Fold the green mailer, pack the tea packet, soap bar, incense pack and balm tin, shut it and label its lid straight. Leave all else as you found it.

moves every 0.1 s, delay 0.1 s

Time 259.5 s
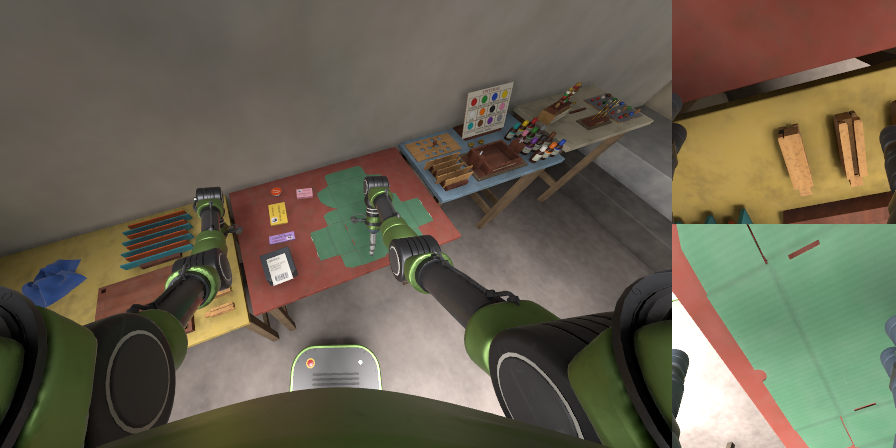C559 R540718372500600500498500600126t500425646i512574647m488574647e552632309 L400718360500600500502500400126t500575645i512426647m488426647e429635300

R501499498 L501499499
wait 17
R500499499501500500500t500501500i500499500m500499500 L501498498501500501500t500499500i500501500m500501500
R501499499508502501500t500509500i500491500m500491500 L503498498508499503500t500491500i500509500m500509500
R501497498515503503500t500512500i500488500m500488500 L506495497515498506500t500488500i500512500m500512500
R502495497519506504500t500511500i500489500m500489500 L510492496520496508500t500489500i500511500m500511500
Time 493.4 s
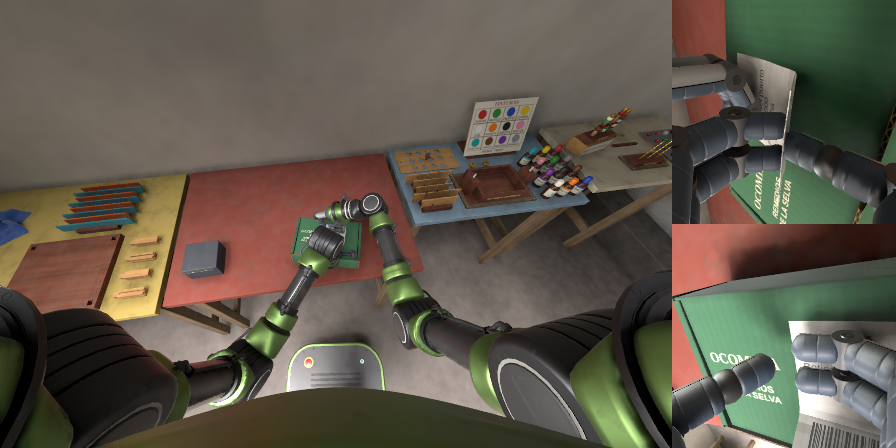C558 R495696369457590509589543483010t500486630i512513631m488514631e554651277 L503694352510571570493571430000t500506628i512494630m488495630e454655252

R500508499 L500500501494500501500t500501500i500499500m500499500
Ri500502501 L500500502490500501500t500502500i500498500m500498500
Ri500503502 L500500502488500501500t500500499i500500499m500500499
L500501501488500501500t500501499i500499499m500499499
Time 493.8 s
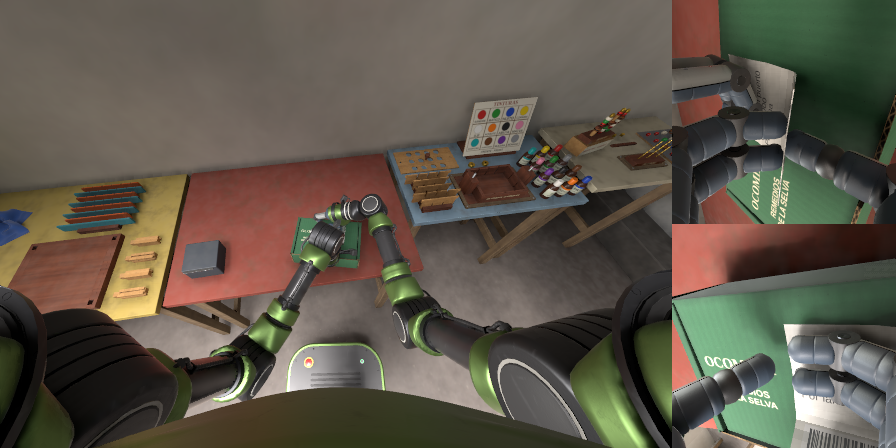C558 R495697370458590509589543483008t500486630i512511629m488512630e553651279 L503694353509576564492565424000t500508628i512493630m488493630e457655258

Ri500504503m500503502 L499502499490500501500t500506500i500494500m500494500
L499503497t500509501i500492500m500491500
Ri500505503 L499502495497500500500t500510502i500493501m500493501
Rm500504502 L499501494t500508502
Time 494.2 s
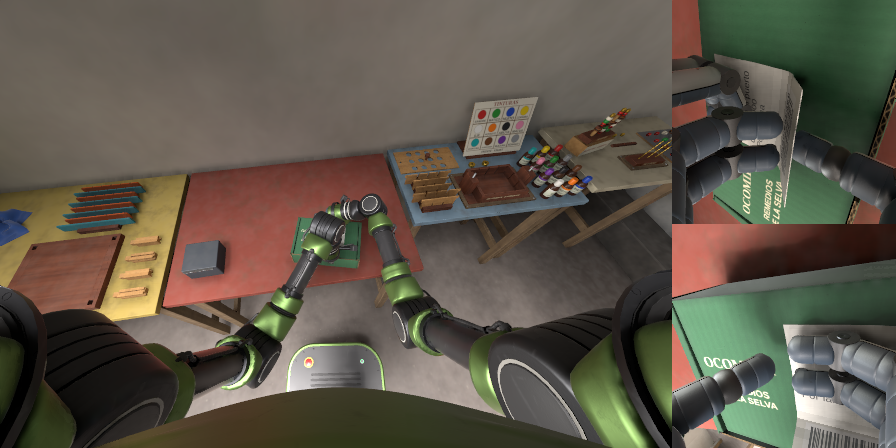C558 R495697370458591509589543483008t500486630i512511629m488512630e553650278 L503695353508582556492557418006t500513628i512489630m488489630e458654262

Rm500504503 L499500494t500505501
Ri500506504 L499500493
L499500492
Ri500506504 L499499490t500501499
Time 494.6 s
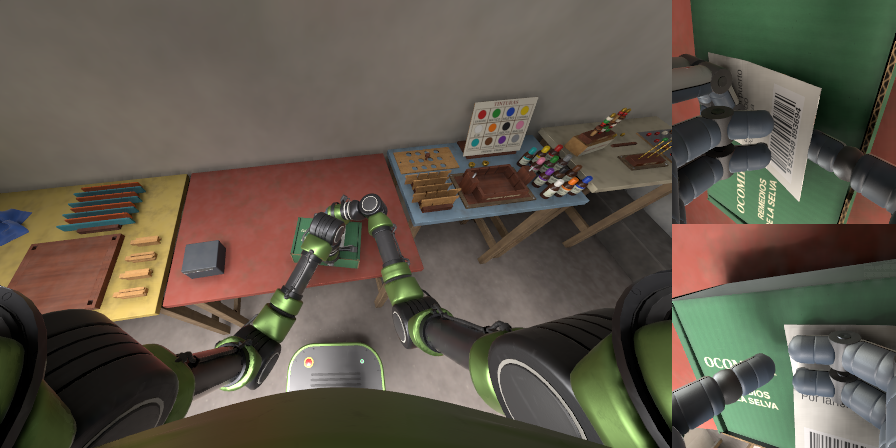C558 R495697370459591509589542483009t500486630i512511630m488512630e553651278 L503696351508583556492556418017t500519630i512485630m488485631e458654260

L499499489t500500499
Ri500506503m500504502 L499499487t500500499
Ri500507503 L498499487t500500499
L498499486
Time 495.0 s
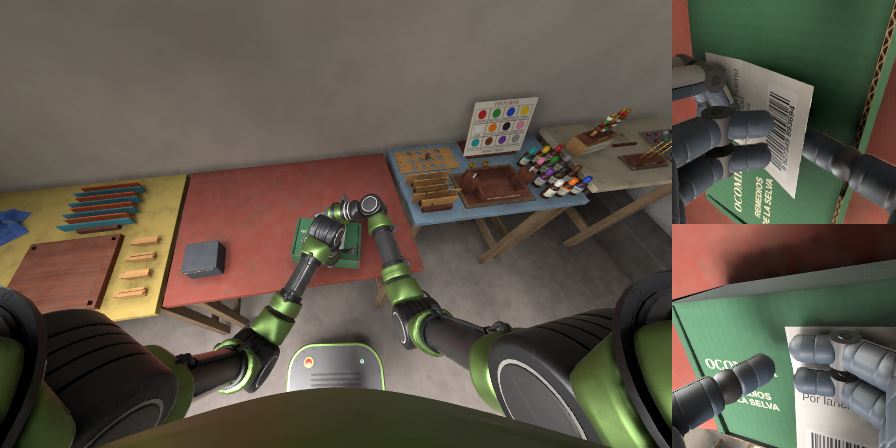C558 R495697370459591509589542483009t500486630i512512630m488512631e554651278 L503696349508582556492557418015t500518630i512485630m488485631e457654259

L499499490t500498500
hold
Rm500504502 L500500497t500498500
hold
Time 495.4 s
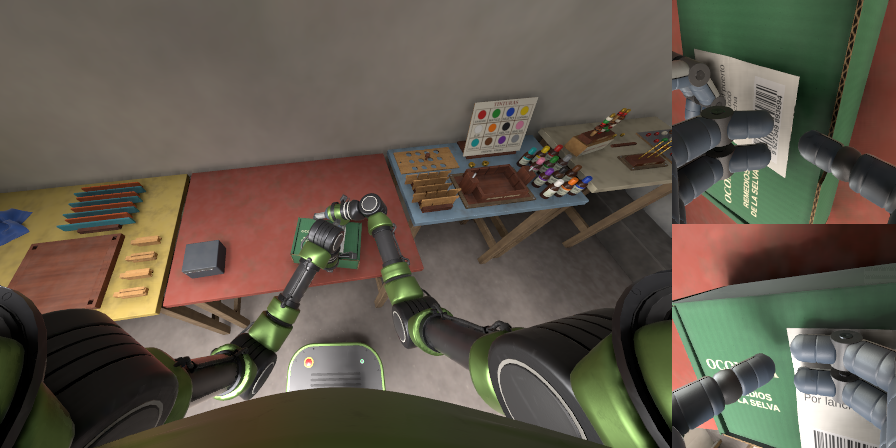C558 R495697371459591509589542483010t500486630i512512631m488513631e554650279 L502696346508583556492556418015t500517629i512485630m488485631e456655257

hold
Ri500507503
hold
R500506495 L500498496503500500500t500502500i500497500m500497500
R500504491 L499495489508500499500
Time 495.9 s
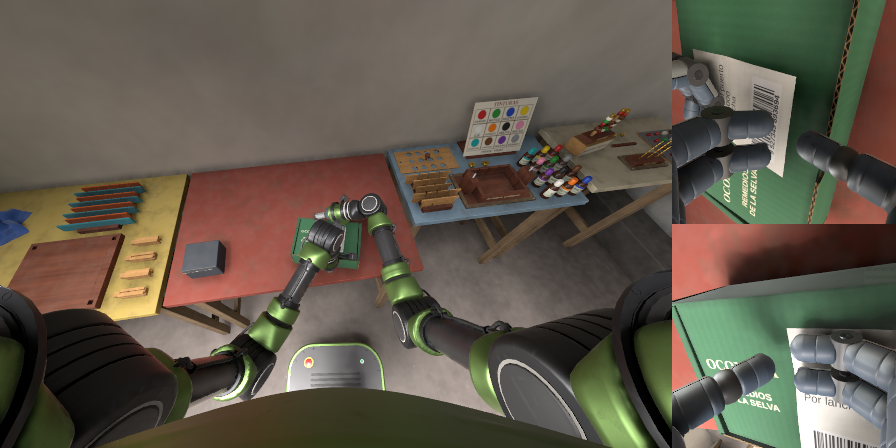C558 R495697371459591509589542483010t500486630i512513631m488513631e554650279 L502695346509583556492556418014t500516629i512485630m488485631e456655256

R499503482 L495492480514500499500i500498500m500498500
R498503471 L490490474518500498500
R497503462i500506503 L479488473519500498500
R496503459 L464488477519500498500
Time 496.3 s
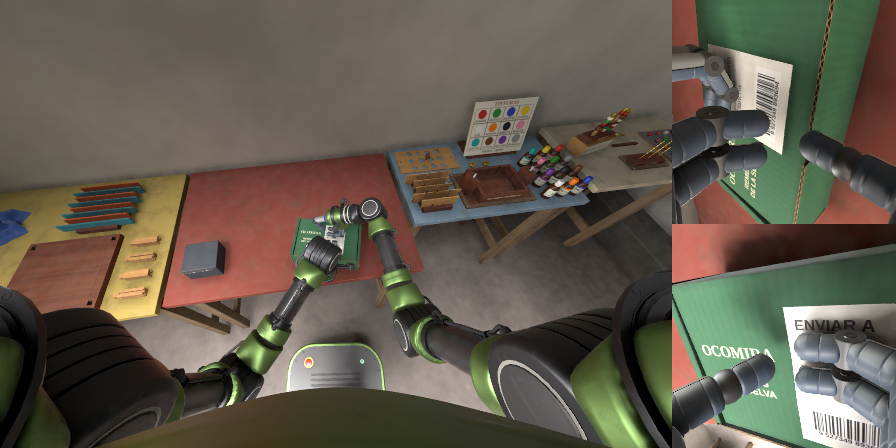C558 R495697364458590509589543484012t500486630i512515632m488514631e554652274 L500693339510573568493569428018t500518629i512483630m488483631e450655245

R491503464i500503502 L451489485517500498500
R483503474i500502501m500502501 L441489492514500499500
R480503491i500501501m500499500 L436488498510500499500
R484503509i500501500m500497499 L434488503
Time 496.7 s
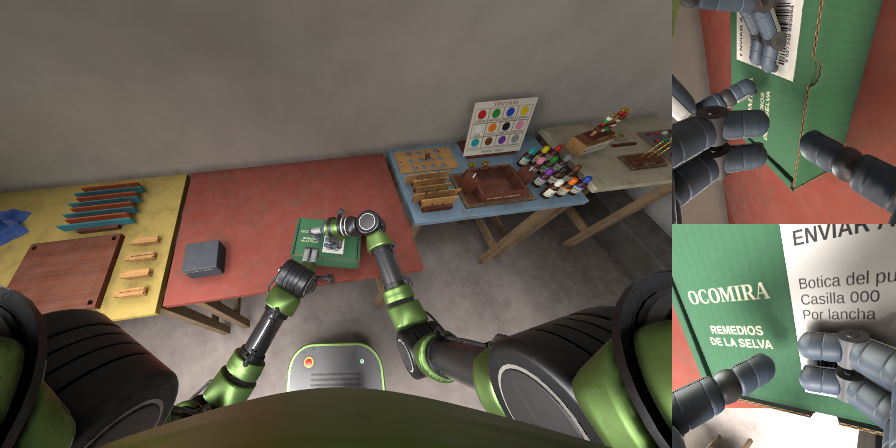C558 R490697355458590509589543484014t500486630i512517633m488516632e556654265 L481688335512558581494582443018t500518629i512483630m488483631e439652223

R492502524i500499500 L435488506
R498502533i500499500m500498499 L437488508
R505502535i500499500m500499499 L449490507
R512502531 L469494504
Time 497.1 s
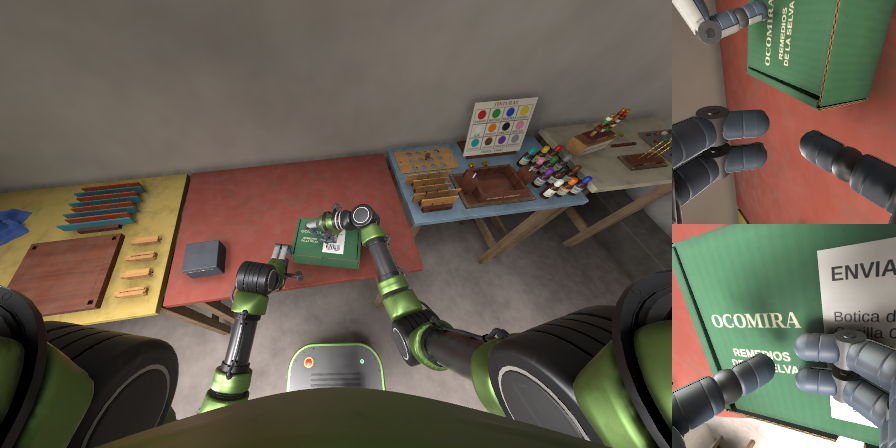C558 R488697362458590509589543483011t500486630i512514631m488514631e554653271 L462684337512556582495583444018t500518629i512483630m488483631e446651217

R520502522i500501500
R529502510
R531502498
R528502486
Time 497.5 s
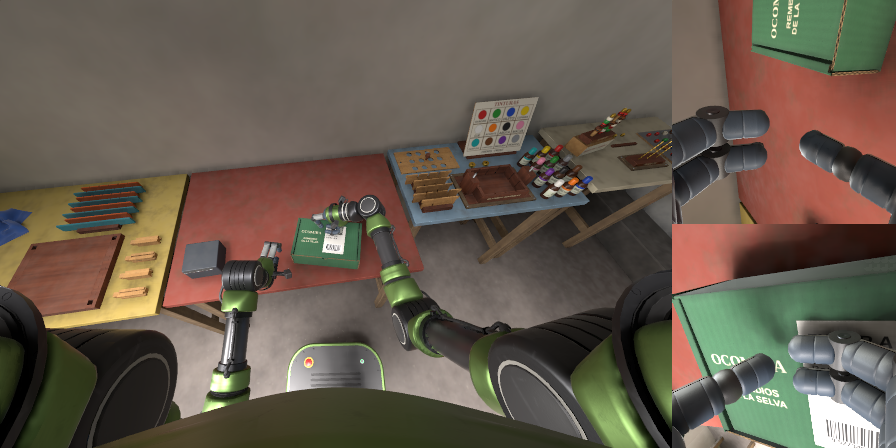C558 R495697369458590509589543483009t500486630i512511630m488512630e554651277 L456684338512556582495583444018t500518629i512483630m488483631e450651216

R519502476
R509502468i500504502
R502502464m500502500
R498502461i500504502m500502501
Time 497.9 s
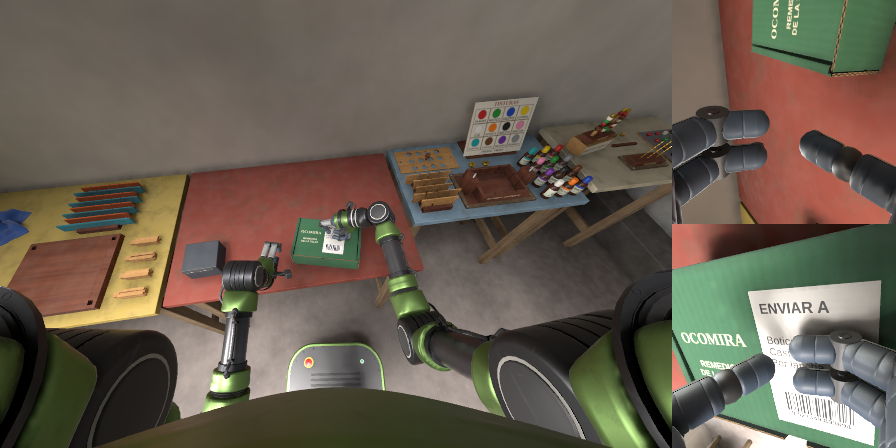C558 R500697360458590509589543484009t500486630i512512630m488513630e557654267 L456683337511556582495583444018t500518629i512483630m488483631e450651216

R504493467500500500500t500498500i500506502m500504501
R515476478501500498500
R530467488502500496500t500494500i500508501m500506500
R546471491503500493500i500504499
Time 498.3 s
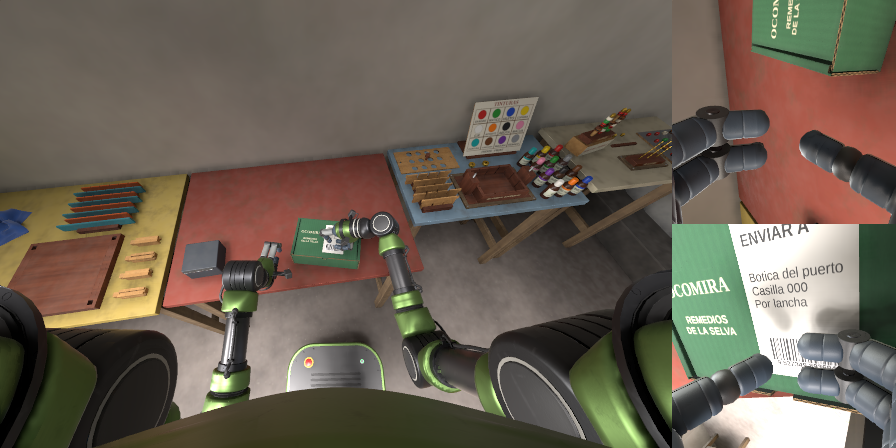C558 R505691352459591510589542484017t500484630i512518632m488516631e559655259 L456683338511556582495583444018t500518629i512483630m488483631e450651216

R557480490503501490500t500492500i500505499m500507500
R562485488504501489500m500505500
R563487487504501488500t500493500i500506500m500507500
R563488487504501488500t500494500i500506500m500506500
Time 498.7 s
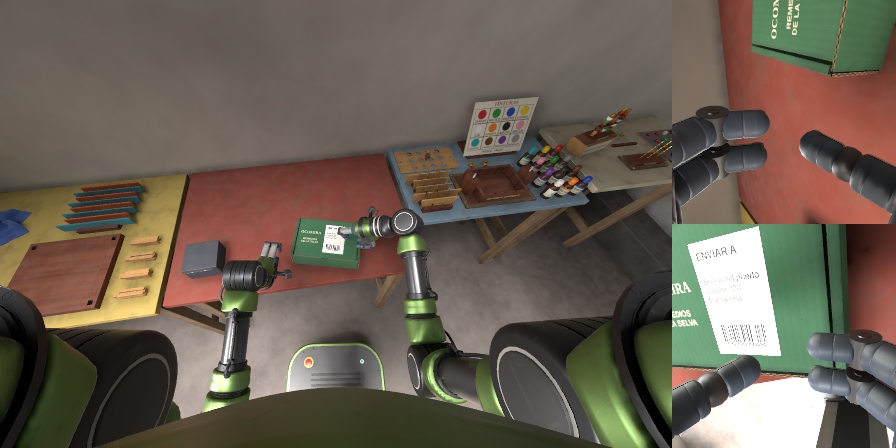C558 R522686349469594515593533485029t500476630i512522631m488522631e560655254 L456684338511556582495583444018t500518629i512483630m488483631e450651216

R552490490503501490500
R532495493
R514498497
hold
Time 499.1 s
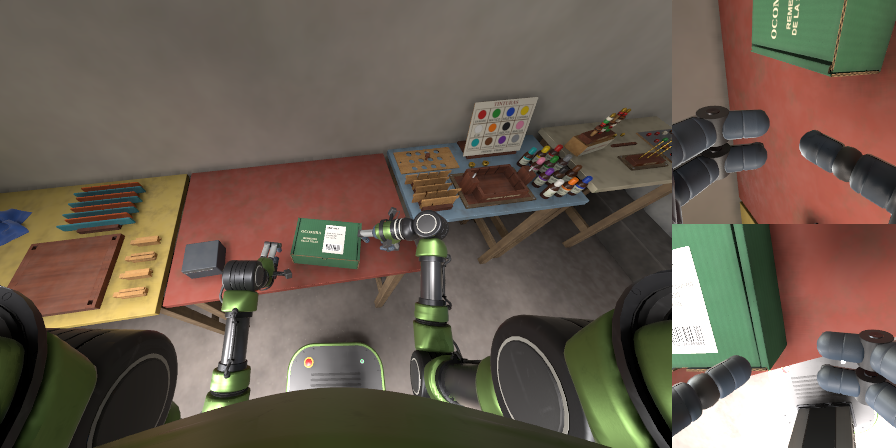C558 R538683346478596518596525485039t500471630i512528631m488527631e560655250 L456684338511556582495583444018t500518629i512483630m488483631e450651216

hold
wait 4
L501499498
hold
hold
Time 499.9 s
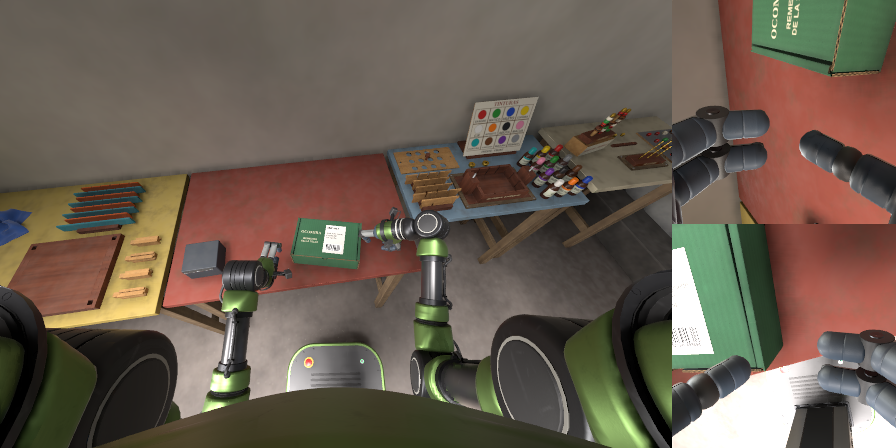C558 R538683346479596518596524485039t500471630i512528631m488528631e561655251 L456683338511556582495583444018t500518629i512483630m488483631e450651216

hold
R506494497t500497500i500503500m500504500 L490492499t500504500i500496500m500496500
R513489496t500496500 L480485498
R518486495t500494503i500506503m500506503 L473479498t500508500i500492500m500492500
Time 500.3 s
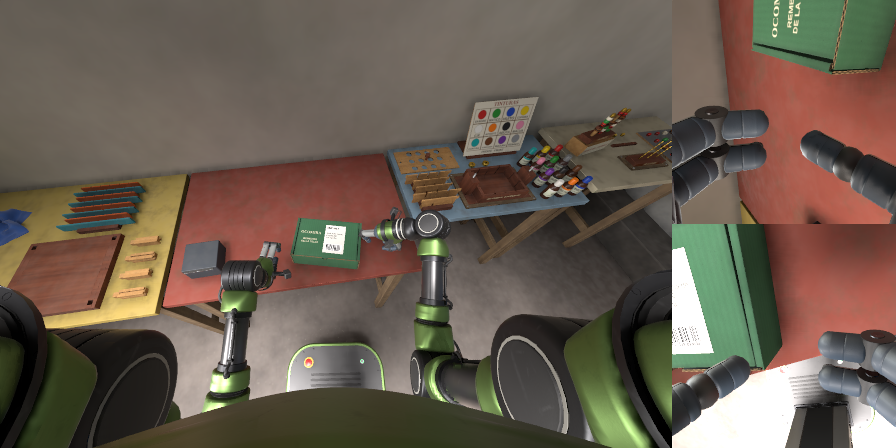C558 R539682346479596518596524485042t500470630i512529631m488529631e561655251 L455682337511556582495583444021t500520630i512482631m488481631e450651216

R519486495t500497501i500503501m500503501 L471478498t500503500i500496500m500497500
R519485494t500493507i500507507m500506507 L471477498t500509500i500491500m500491500
R518486494i500505505 L472479498i500493500
R513490496t500496505 L481485498
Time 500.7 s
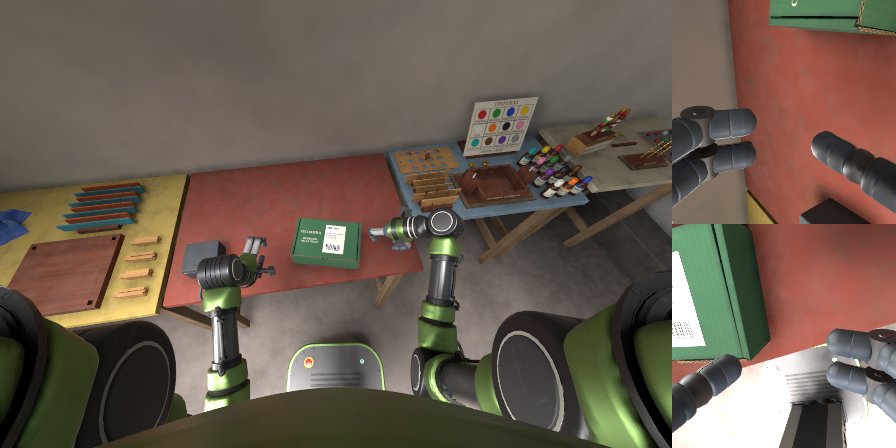C558 R546677345478596518596524485055t500464634i512535636m488535635e561655251 L445675337512556582495583444036t500527630i512474631m488474631e455651219

L490492498
hold
L499499499
hold
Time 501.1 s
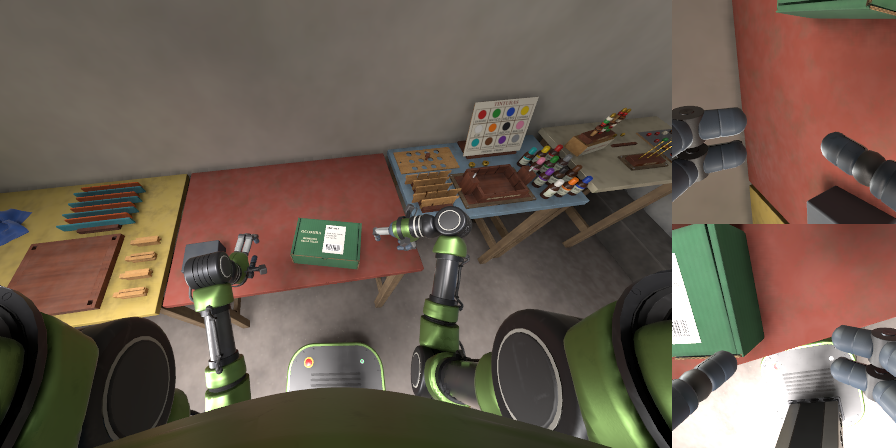C558 R548676344479596518596524485059t500461637i512538638m488537639e561655252 L441672336511556582495583444044t500531630i512470631m488470631e457652221

hold
hold
hold
hold
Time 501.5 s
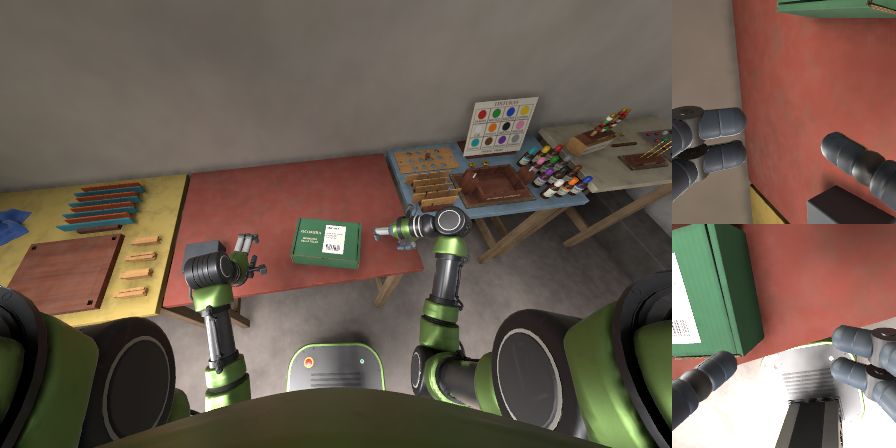C558 R548676344479596518596524485059t500461637i512538638m488537639e561655252 L441672337511556582495583444044t500531630i512470631m488470631e457652221

hold
hold
hold
hold
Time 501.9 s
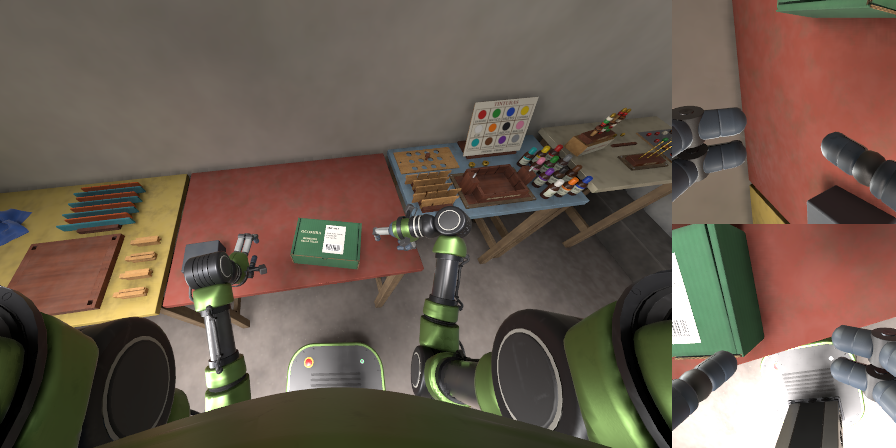C558 R548676344479596518596524485059t500461637i512538638m488537639e561655252 L441672337511556582495583444044t500531630i512470631m488470631e457652221

done
